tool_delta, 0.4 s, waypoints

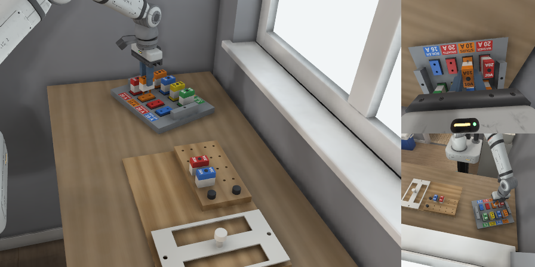R -129 683 1271, 0 100 0, -63 0 77, 23. Camera 776, 4 57 82, 100 -7 0

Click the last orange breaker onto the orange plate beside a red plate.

R502501505500499499477
